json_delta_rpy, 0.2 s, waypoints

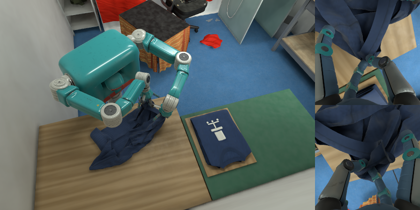R 314 81 127, 21 -5 -98, -96 16 -22, 2, tips 0 -8 123, 75 0 122, 0 8 121, -84 0 118. L 444 89 137, -23 5 -97, -96 18 24, 0, tips 0 5 124, 75 0 122, 0 -8 123, -75 0 122. Base. Camera 776 -307 1132, -35 36 -86, 71 70 0

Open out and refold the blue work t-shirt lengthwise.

{"right": {"position": {"x": 0.2, "y": 0.4, "z": -0.5}, "rotation": {"roll": 0.1, "pitch": 0.0, "yaw": 0.0}, "grip": 0.00, "thumb": {"thumb_x": 0.0, "thumb_y": 30.2, "thumb_z": -27.0}, "index": {"index_x": 0.6, "index_y": 0.0, "index_z": -0.2}, "middle": {"middle_x": 0.0, "middle_y": -36.9, "middle_z": -37.0}, "ring": {"ring_x": -0.9, "ring_y": 0.0, "ring_z": -0.2}}, "left": {"position": {"x": 0.5, "y": 0.6, "z": -0.6}, "thumb": {"thumb_x": 0.0, "thumb_y": -32.2, "thumb_z": -29.5}, "index": {"index_x": 0.1, "index_y": 0.0, "index_z": -0.1}, "middle": {"middle_x": 0.0, "middle_y": 40.0, "middle_z": -43.5}, "ring": {"ring_x": 0.1, "ring_y": 0.0, "ring_z": 0.1}}}
